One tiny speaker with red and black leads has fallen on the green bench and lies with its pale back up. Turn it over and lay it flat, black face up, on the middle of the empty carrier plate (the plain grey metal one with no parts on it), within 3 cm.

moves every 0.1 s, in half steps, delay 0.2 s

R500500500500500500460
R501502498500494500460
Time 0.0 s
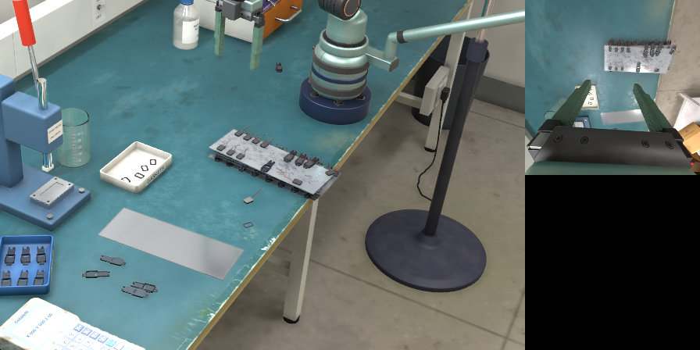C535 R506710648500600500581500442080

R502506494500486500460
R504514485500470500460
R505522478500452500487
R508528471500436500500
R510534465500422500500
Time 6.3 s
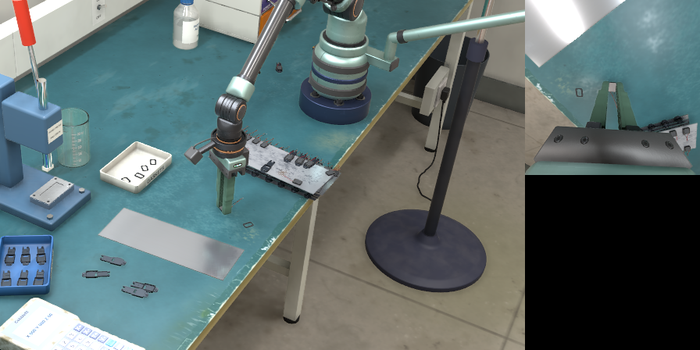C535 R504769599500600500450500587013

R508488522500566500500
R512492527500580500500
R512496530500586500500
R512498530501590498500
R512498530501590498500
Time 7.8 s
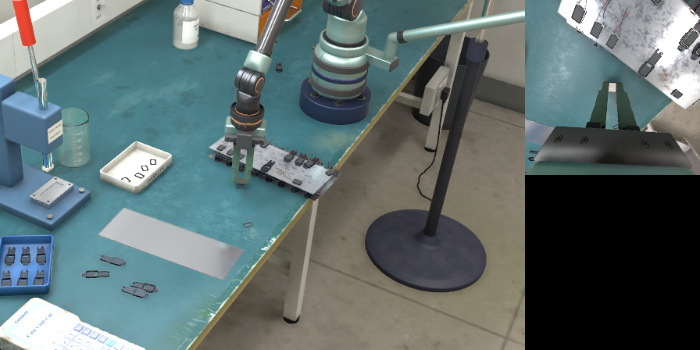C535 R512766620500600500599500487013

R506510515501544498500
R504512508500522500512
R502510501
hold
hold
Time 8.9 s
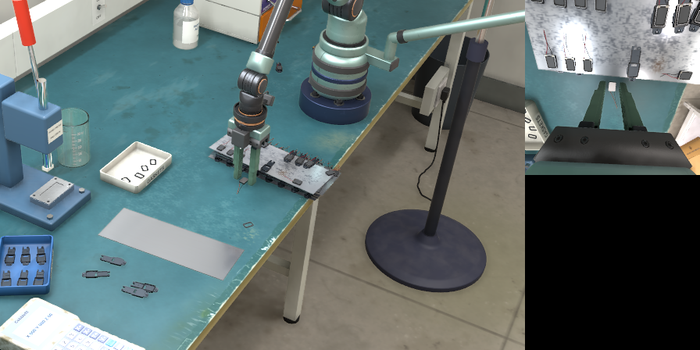C535 R514769624501600502584500446025

R500496503527500483500
R502496501529500482500
R500496500531500481500
R500498500529500482500
R500498500528500481500
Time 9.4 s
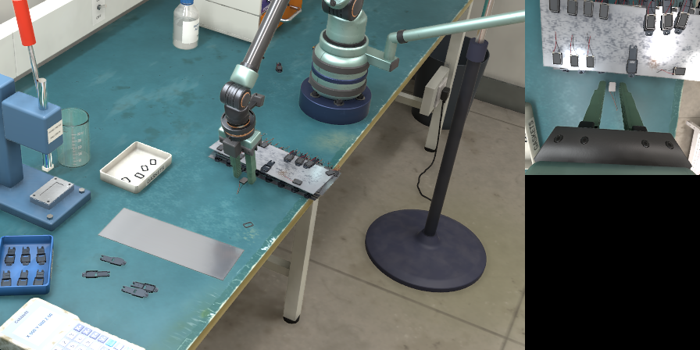C535 R514768625516596525584500446025

R500498500529500482500
R500498500529500482500
R498498499528500481500
R498498499527500483500
R498498499521500486500
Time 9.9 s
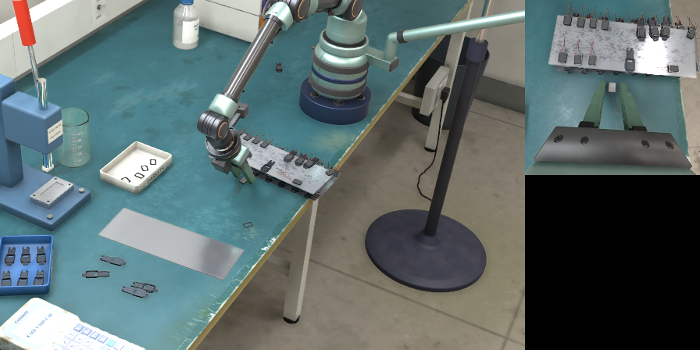C535 R514767625532581549584500446025

R500500500516500490500
R500504500
R500506500
R500506497
R500506497
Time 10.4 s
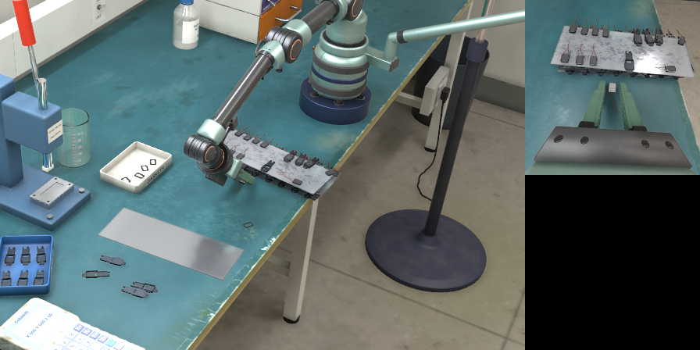C535 R514768625539569561584500446025

R500500500
hold
hold
hold
R498500499
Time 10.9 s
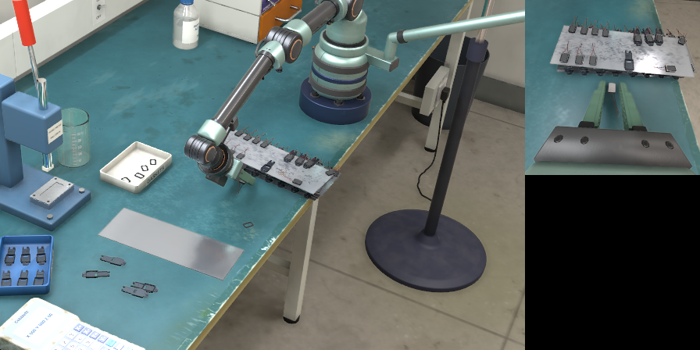C535 R514768625539569561584500446025

hold
hold
R500500497
hold
R498500499
R498500499500500500484
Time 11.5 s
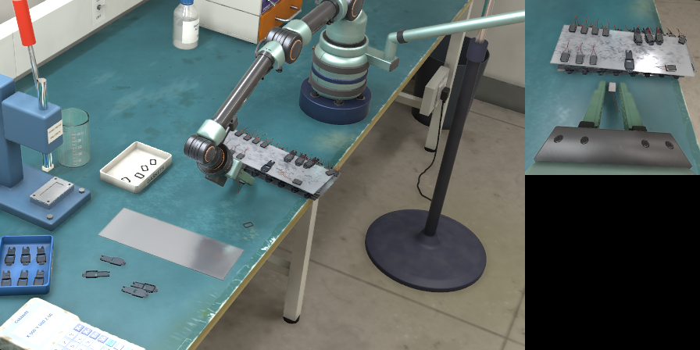C535 R514768624539570560584500446025

R498500499
hold
hold
hold
hold
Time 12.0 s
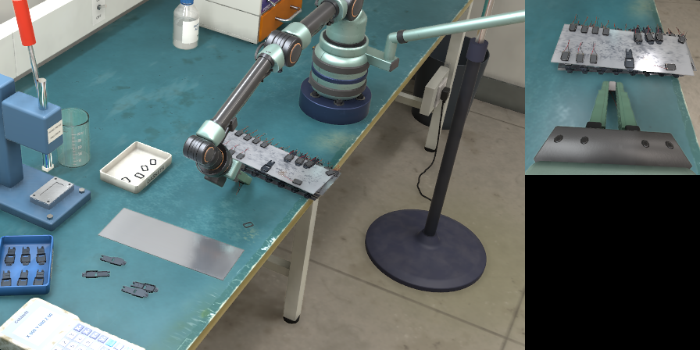C535 R514768624539570560584500446013

R500500500500500500495
R500496497495500503500
R500492497489500507500
R498490496481500511500
R497492498475500516500
R497494495468500521500
R497494495464500523500
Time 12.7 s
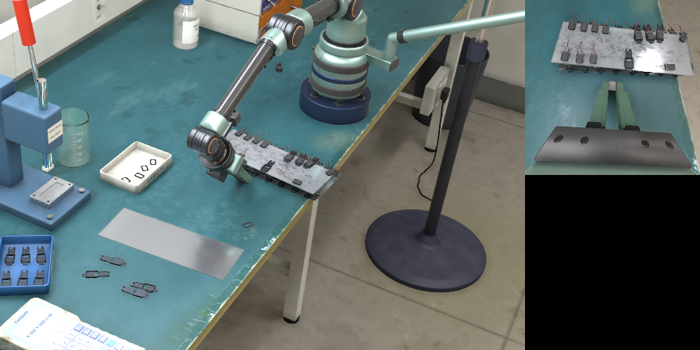C535 R514767623535576555584500446013

R497494495462500526500
R497494495458500528500
R497496495456500529500
R497496495458500528500
R497498495458500528500
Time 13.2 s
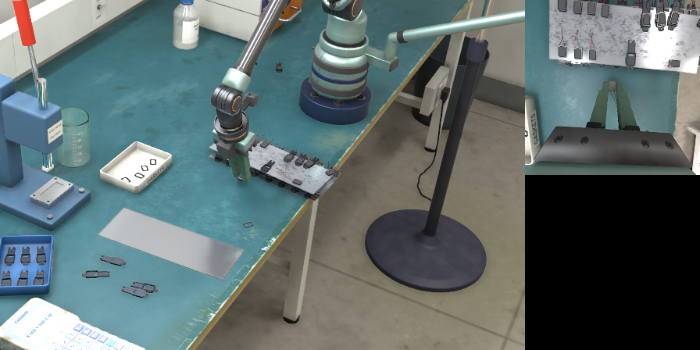C535 R512765622516596524584500446013

R497500495456500529500
R498502496456500529500
R498502496456500529500
R498502499456500529500
R498502499455500528500
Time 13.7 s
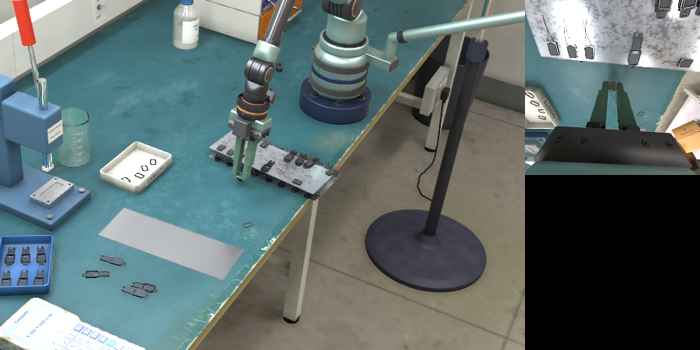C535 R512765621489598483584500446013

R498502496458500528500
R498502496463500524500
R498500499471500518500
R498500499480500512500
R498500499489500507500
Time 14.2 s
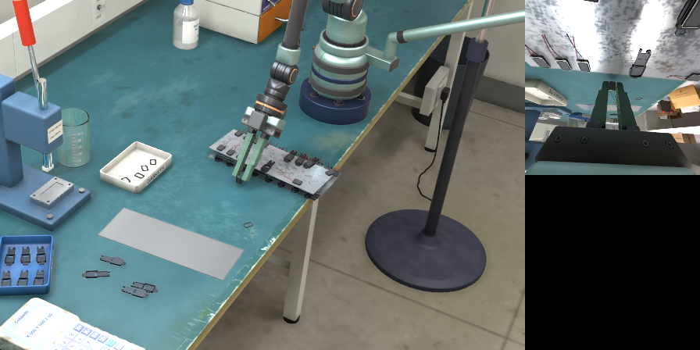C535 R511765620466578448584500446013

hold
hold
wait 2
R500502500
hold
R500504500
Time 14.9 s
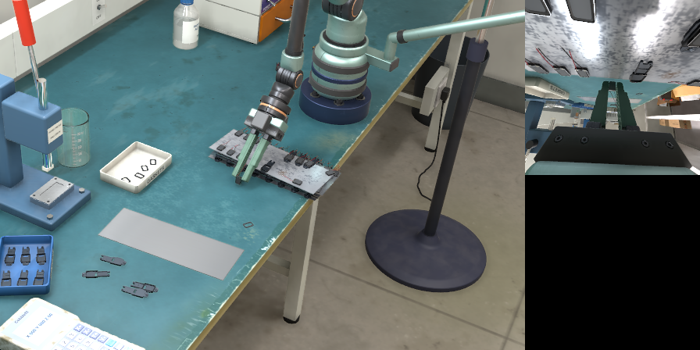C535 R511765620462571441584500446013

hold
R500502500
R500504500
hold
R500504500
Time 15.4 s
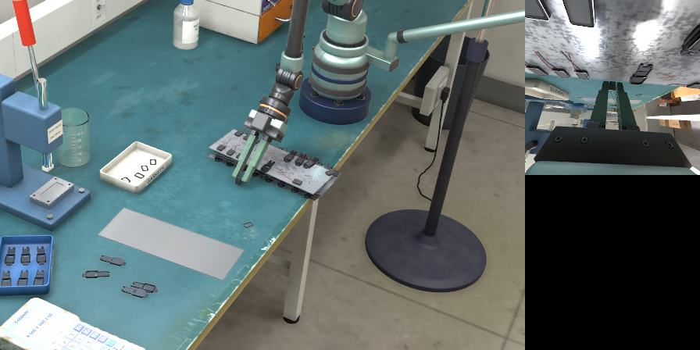C535 R511766620462571441584500446013

R500504500
R500504500
hold
R500500500
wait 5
R500500500499500502535
hold
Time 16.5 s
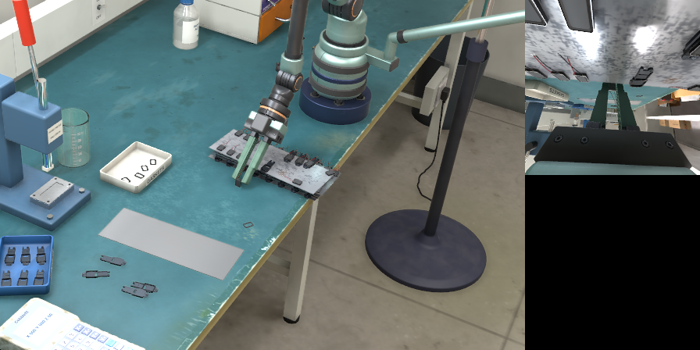C535 R511767620462571441584500446013

R500500500500500500500
hold
hold
hold
R498500499501500498500
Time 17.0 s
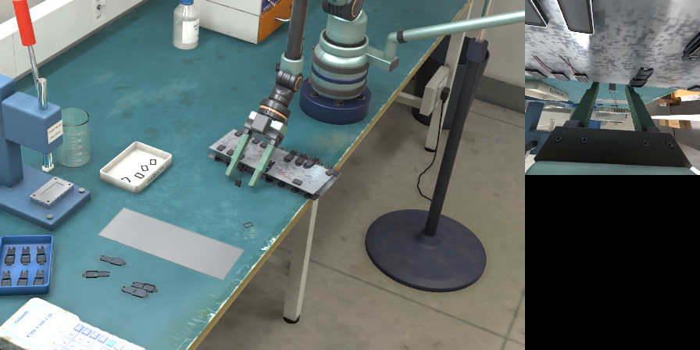C535 R511767620462571441584500446048

R500500497505500497500
R500500497511500493500
R498500499517500488500
R498500499527500483500
R498500496535500479500
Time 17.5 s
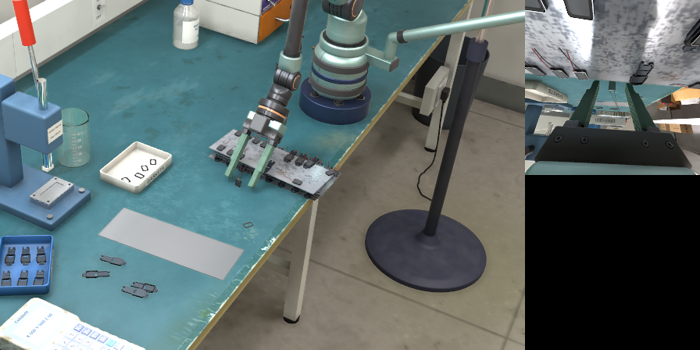C535 R511767620465575445584500446048

R498498496540500476500
R498500496541500474500
R498502499541500474500
R500502500542500472500
R500502500542500472500
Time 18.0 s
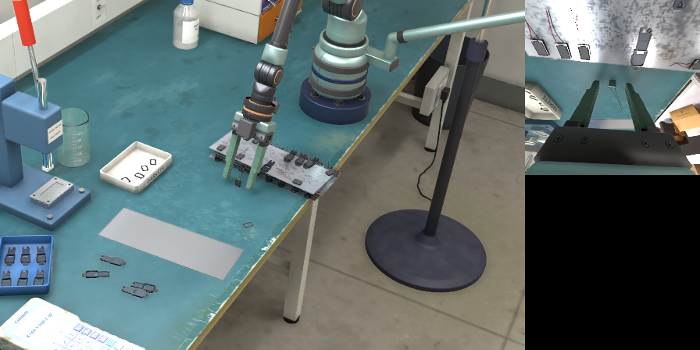C535 R510767618483595474584500446048

R500502500541500474500
R500502500541500474500
R498502499541500474500
R498502499540500476500
R500500500537500476500
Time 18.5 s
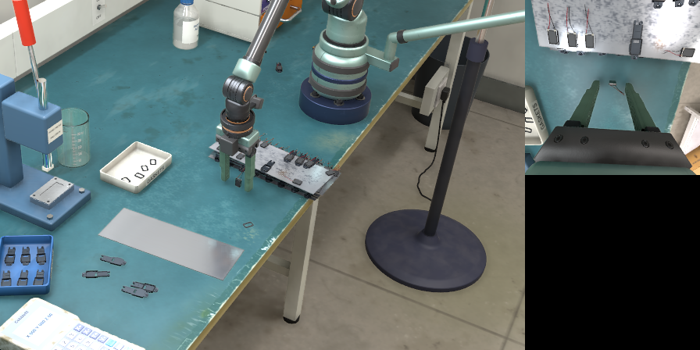C535 R510767618508599513584500446048

R500500500536500477500
R498500499532500479500
R498500499527500483500
R500498500520500488500
R500498500513500493500
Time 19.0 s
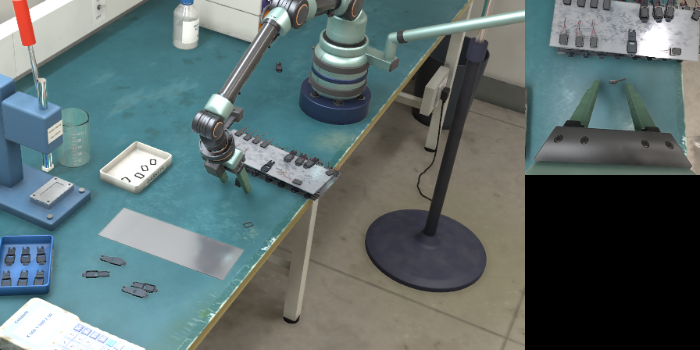C535 R510767618528585544584500446048

R500500500507500495500
R500500500
hold
hold
R500500500500500500475
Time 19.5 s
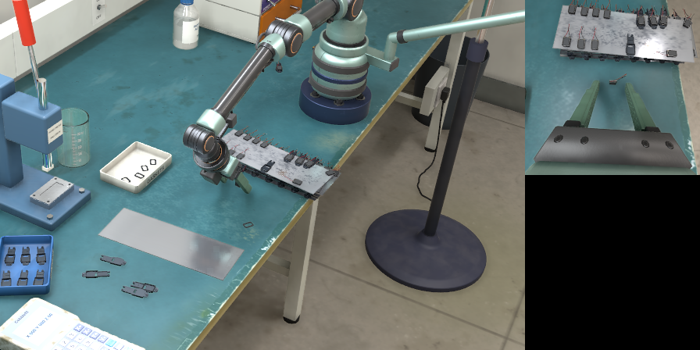C535 R510767618533579551584500446048

R502500501500500500461
hold
hold
R500500500
hold
R498494496496500502495
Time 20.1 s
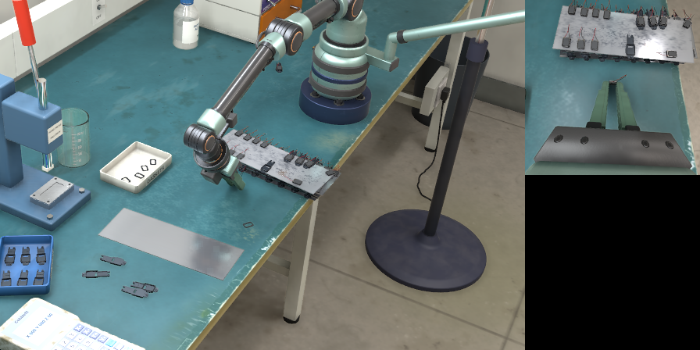C535 R510767618533579551584500446013

R495486491492500507500
R486482479483500512500
R476480466473500517500
R468478454464500523500
R464478446459500526500
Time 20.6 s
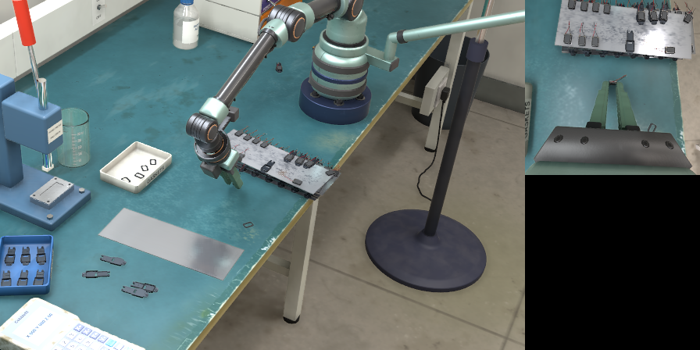C535 R508764615528586543584500446013

R464482443458500528500
R464488443458500528500
R464492443458500528500
R462496442456500529500
R462500442456500529500
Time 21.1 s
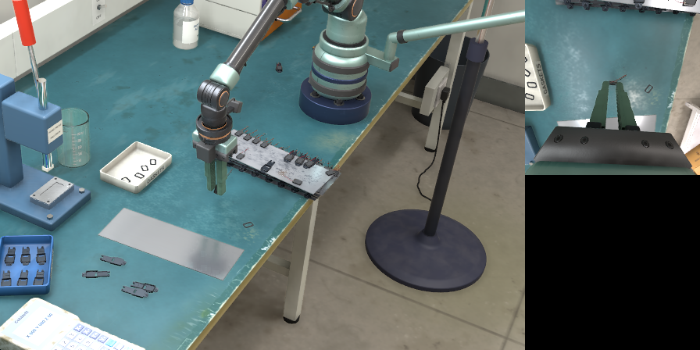C535 R498760600505600507584500446013

R462502442456500529500
R464502443456500529500
R462502444456500529500
R461504443456500529500
R462506444458500528500
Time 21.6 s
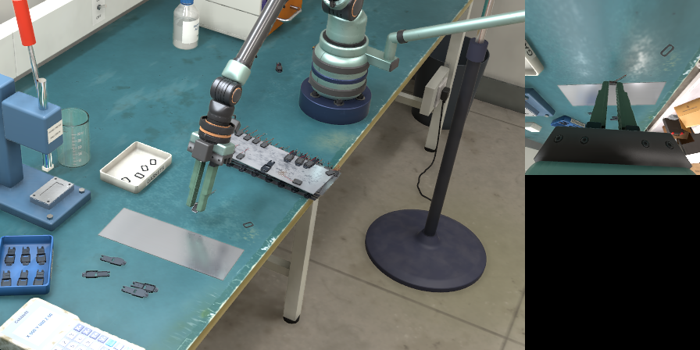C535 R489760585479592467584500446013

R467506451461500523500
R474506459467500519500
R479510465473500517500
R483514473479500514500
R488518483485500509500
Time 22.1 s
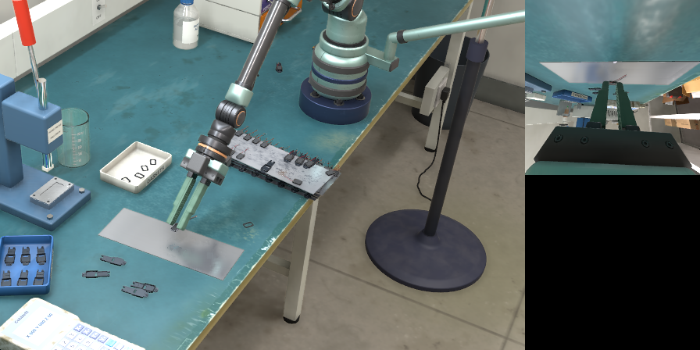C535 R480762572461569439584500446013

R493520489
R497512495499500502500
R500504500
hold
R500500500
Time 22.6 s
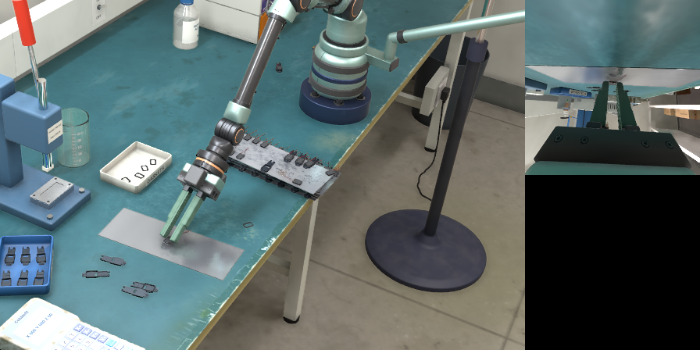C535 R478766568457561433584500446013

hold
R500504500
R500508500
R500506500
R500504500
R500500500
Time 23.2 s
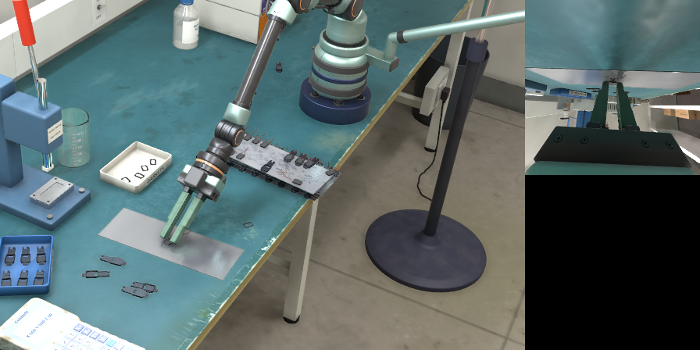C535 R478767569457561434584500446014

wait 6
R500500500500500500512
hold
hold
hold
R500498500
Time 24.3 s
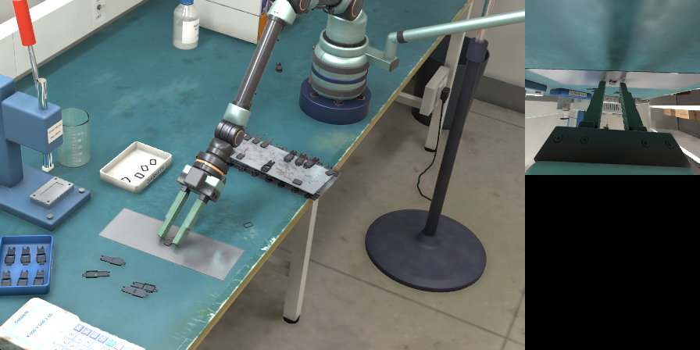C535 R478767569457561434584500446025

R500488500
R502476501
R507458511
R514444521
R517438527
R519442528
